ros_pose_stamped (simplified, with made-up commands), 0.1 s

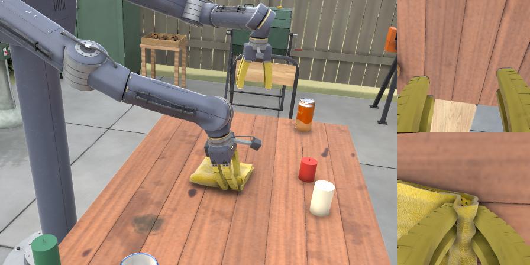R 793 -42 758, 20 20 -96, 17 -97 -17, 9. L 699 350 923, 0 0 -100, -87 -50 0, 81. Camera 1113 -926 1370, -40 81 -44, 89 46 4
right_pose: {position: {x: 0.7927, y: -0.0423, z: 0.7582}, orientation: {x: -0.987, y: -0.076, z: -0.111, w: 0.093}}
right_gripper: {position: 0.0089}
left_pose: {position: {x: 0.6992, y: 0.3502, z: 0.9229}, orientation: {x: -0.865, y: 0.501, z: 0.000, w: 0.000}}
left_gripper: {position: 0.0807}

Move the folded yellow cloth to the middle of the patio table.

right_pose: {position: {x: 0.8151, y: -0.0595, z: 0.7592}, orientation: {x: -0.979, y: -0.080, z: -0.163, w: 0.097}}
right_gripper: {position: 0.0007}
left_pose: {position: {x: 0.6993, y: 0.3502, z: 0.9227}, orientation: {x: -0.865, y: 0.501, z: 0.001, w: 0.000}}
left_gripper: {position: 0.0799}
